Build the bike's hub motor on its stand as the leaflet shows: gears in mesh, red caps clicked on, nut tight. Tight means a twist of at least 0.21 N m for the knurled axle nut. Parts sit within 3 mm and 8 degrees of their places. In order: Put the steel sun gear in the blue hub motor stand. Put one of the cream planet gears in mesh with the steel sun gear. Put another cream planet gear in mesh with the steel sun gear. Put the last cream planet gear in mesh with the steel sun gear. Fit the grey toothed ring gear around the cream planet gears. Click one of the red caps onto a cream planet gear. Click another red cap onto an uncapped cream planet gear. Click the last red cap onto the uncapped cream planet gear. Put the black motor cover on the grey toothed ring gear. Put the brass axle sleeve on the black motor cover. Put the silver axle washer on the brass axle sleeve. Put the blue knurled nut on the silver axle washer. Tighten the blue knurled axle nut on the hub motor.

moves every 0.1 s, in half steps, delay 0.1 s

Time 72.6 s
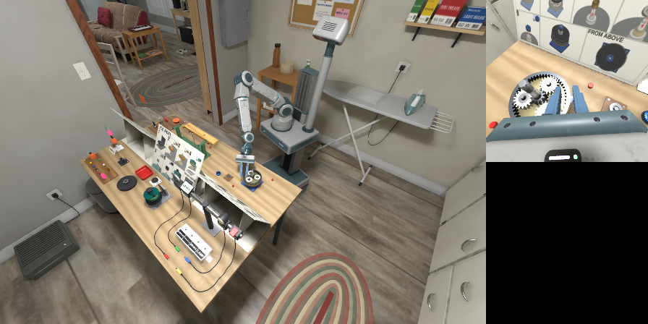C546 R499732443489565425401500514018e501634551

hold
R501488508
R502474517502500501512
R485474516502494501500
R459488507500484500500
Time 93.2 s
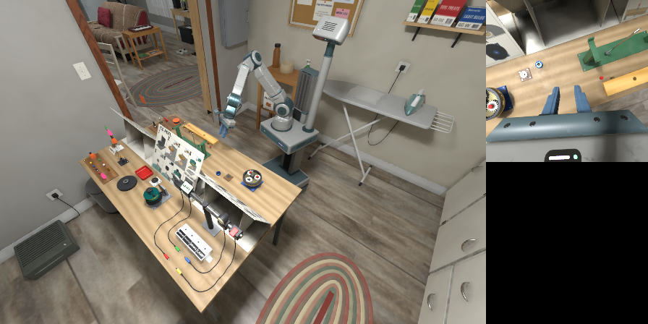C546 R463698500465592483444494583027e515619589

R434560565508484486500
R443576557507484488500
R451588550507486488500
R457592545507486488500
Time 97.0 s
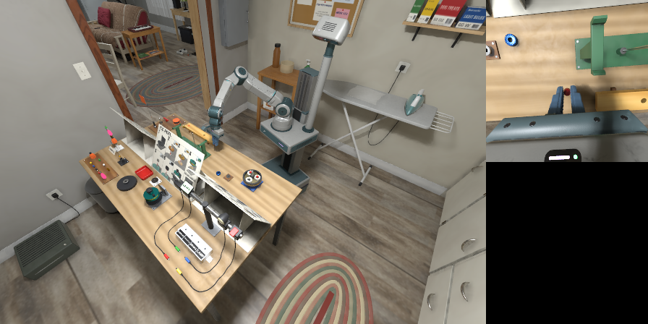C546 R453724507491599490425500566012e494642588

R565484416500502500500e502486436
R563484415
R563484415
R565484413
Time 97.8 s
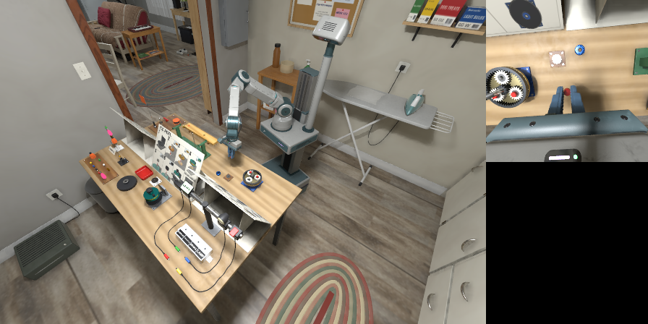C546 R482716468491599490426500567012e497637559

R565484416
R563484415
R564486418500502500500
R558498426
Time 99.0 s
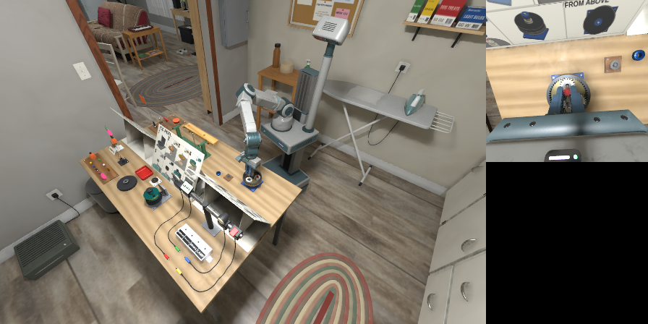C546 R506718436491599490426500567012e504644529

R498540499
R500534497
R500522500
hold
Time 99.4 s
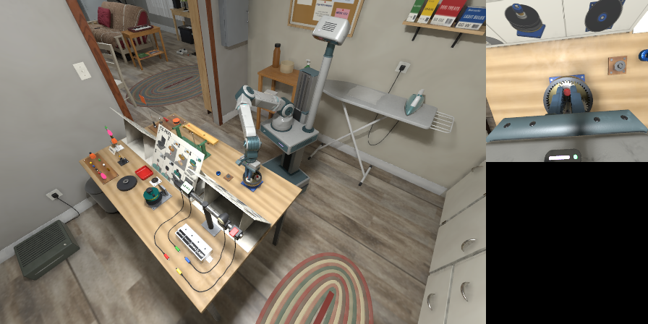C546 R505726436491599490426500567012e503647527

hold
hold
hold
R502502501499498502500
R503506500
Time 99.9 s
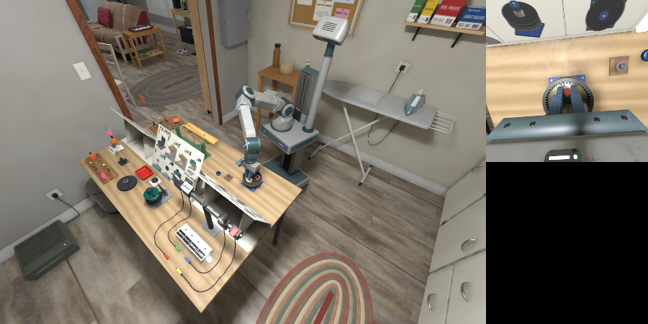C546 R505727436491599490426500567012e503647527

R504510501
R504512501
R503512502
R503510502
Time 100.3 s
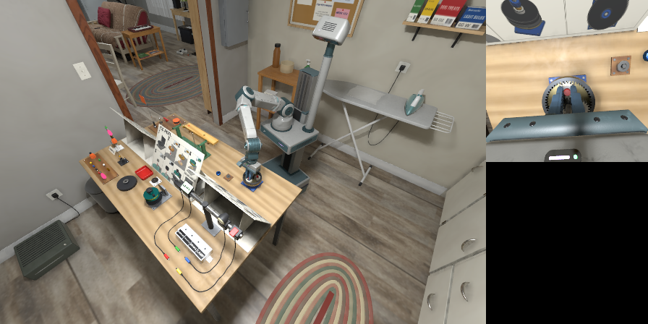C546 R506728436490599489425500567012e503647527

R500500500
hold
hold
hold
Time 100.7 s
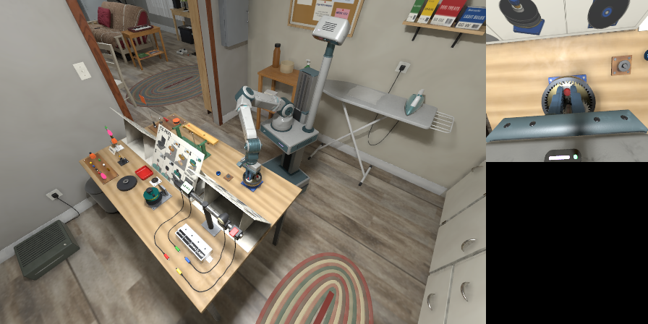C546 R506729436490599490425500567012e503647527

hold
hold
R498502499
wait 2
R500498500
hold
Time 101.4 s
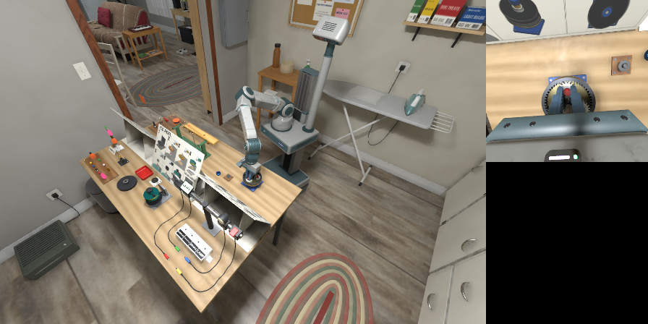C546 R506729436490599489425500567012e503647527

hold
hold
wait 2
R498498499500500500515
R498498499500500500507
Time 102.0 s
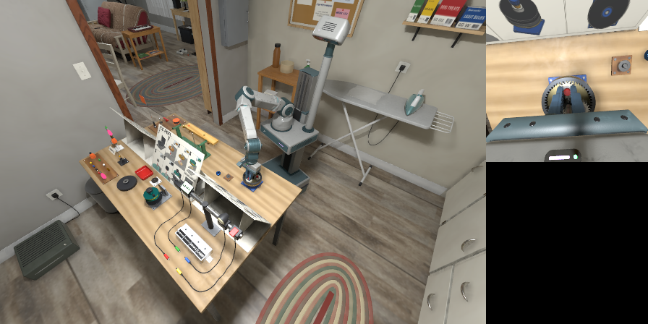C546 R506729436490599489425500567012e503647527

R500498500
hold
R500490500
R500472500
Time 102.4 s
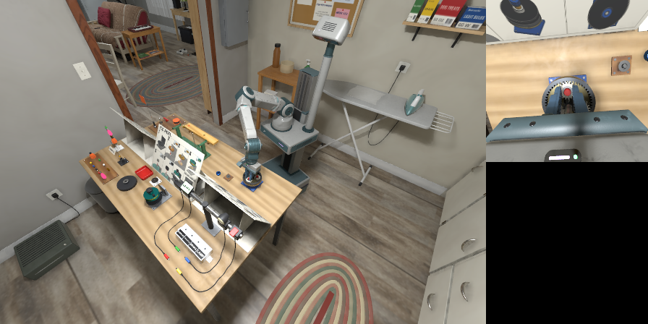C546 R506728436490599489425500567019e503647527

R500450500
R500434503
R492426501499500502533
R477424500496502505500
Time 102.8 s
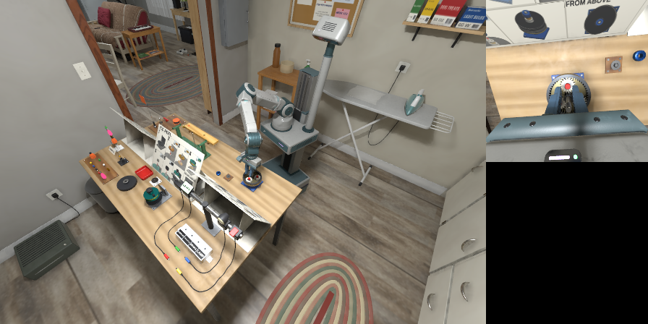C546 R506717436490599489426500567020e505643529

R457426497493506509500
R432432496489510514500
R415434495487510517500
R408436495484510521500
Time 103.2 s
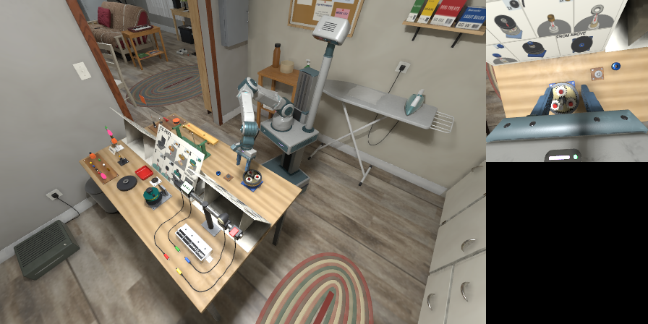C546 R495701436482597484429499570052e507637532

R410436496484512521500e501486518
R410434496484512521500
R408434495484512521500
R411434494484512521500
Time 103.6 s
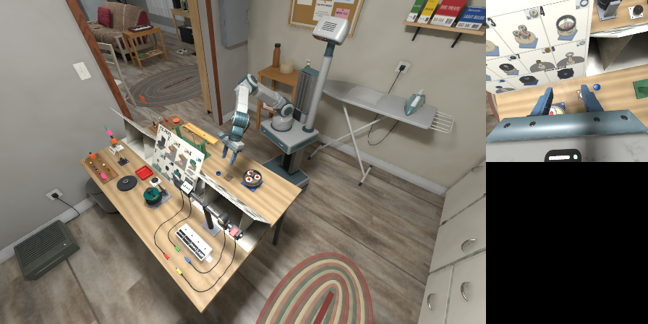C546 R475687435466591475435497576052e508633536

R412434495484512521500
R410434496484510521500
R410434496484510521500
R410434496484512521500
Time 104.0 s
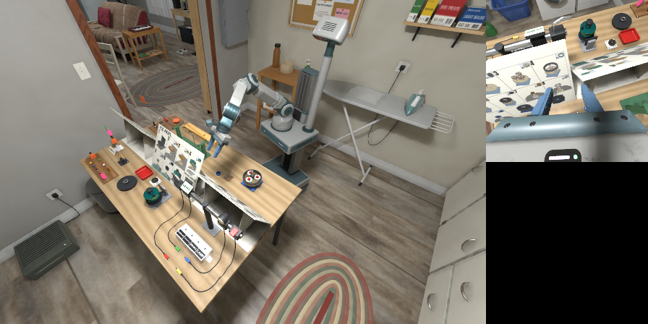C546 R456673434451581468442497582052e509632537

R412434495484512521500
R414434497484512521500
R424444500487510517500
R444460500489506514500
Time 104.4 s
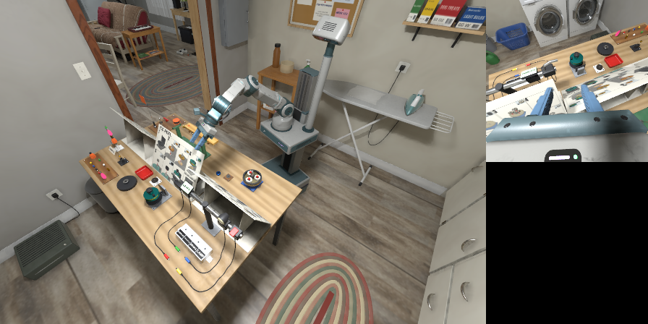C546 R437659433437569465450499586052e509634534

R467476500493504509500
R486488499
hold
hold
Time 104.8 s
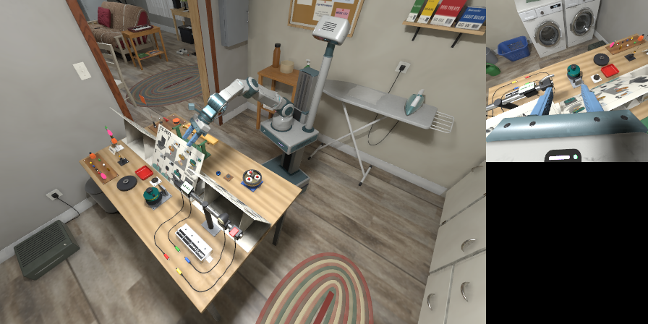C546 R431654433433564463452500588052e509636531

hold
R505500519500502500500
R511504544500506500500
R518504575500510500500
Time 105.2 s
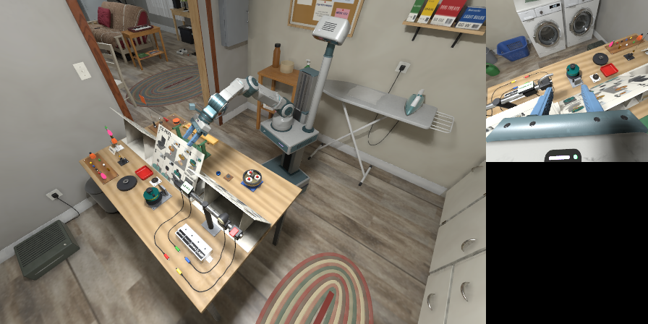C546 R432655435432564464453500588052e509635533

R522510593500512500500
R524514602500512500500
R526514606501512498500e534446590
R526512606501514498500e540450582
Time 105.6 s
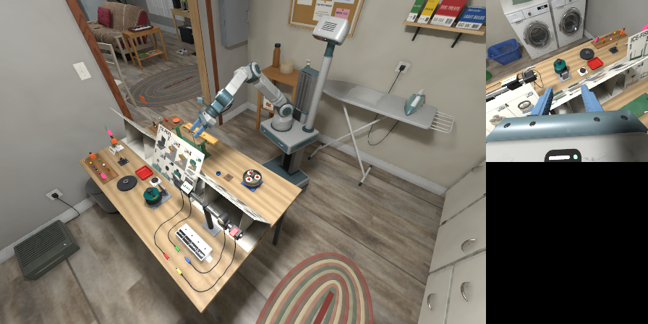C546 R436657455429564470461500592052e513622551

R524512607501514498500
R525512605501514498500
R525514605500514500500
R525514605500514500500
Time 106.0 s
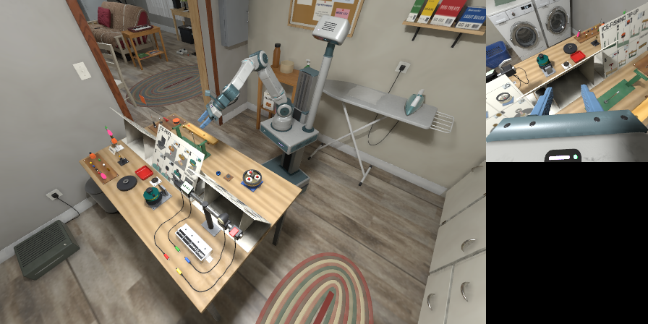C546 R442660479427564477470500596052e524611568

R524514607501512498500
R524514607501512498500
R522512606501514498500
R524514602501514498500e616470481
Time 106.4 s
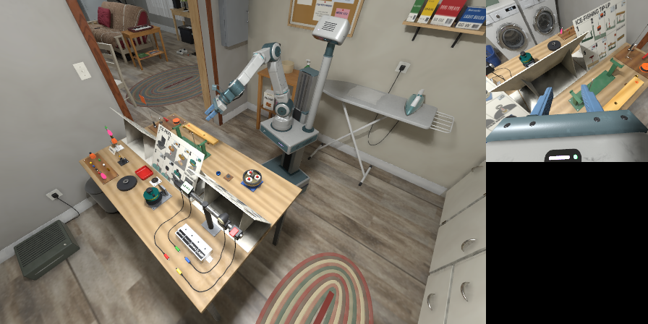C546 R447663502425564484480500598052e542602576

R524518600501514498500e634476434
R523520601501514498500e629490408
R521512600501512498500e597500433
R516506583500510500500e557502476
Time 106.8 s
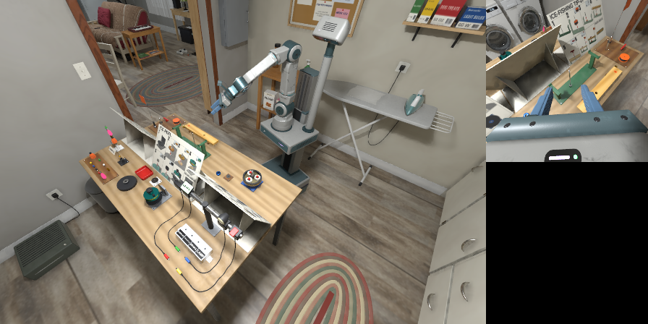C546 R452666521424564491488500599052e569597564

R512504560500508500500e530500500
R507504531
R503502510
hold
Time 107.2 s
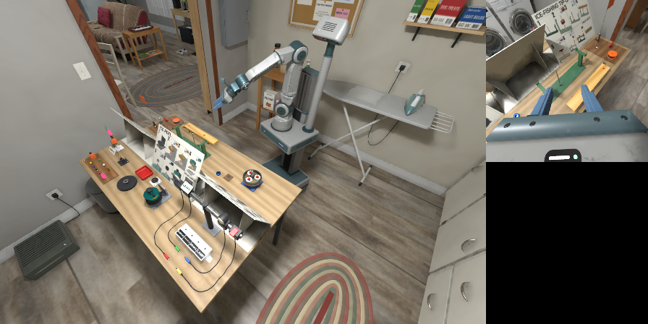C546 R455667534423564495494500600052e578598562

hold
R500500500
B500500503
B500500508
B500500515
